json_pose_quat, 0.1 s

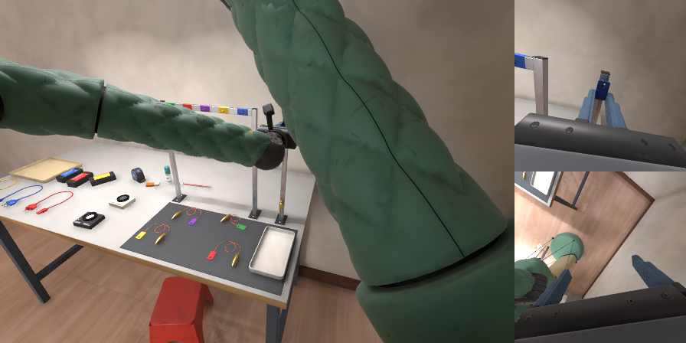R 220 -622 586, 0 0 -100, 0 -100 0, 110. L 756 -452 392, 71 -71 0, -71 -71 0, 19. Camera 144 -46 627, 79 -40 -48, -45 -89 0
{"right": {"position": [0.220, -0.622, 0.586], "rotation": [0.001, -1.000, 0.000, 0.001], "gripper": 0.110}, "left": {"position": [0.756, -0.452, 0.392], "rotation": [0.270, 0.653, -0.271, 0.654], "gripper": 0.019}}

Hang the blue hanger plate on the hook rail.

{"right": {"position": [0.220, -0.622, 0.587]}, "left": {"position": [0.755, -0.451, 0.393], "rotation": [0.266, 0.660, -0.274, 0.647], "gripper": 0.000}}
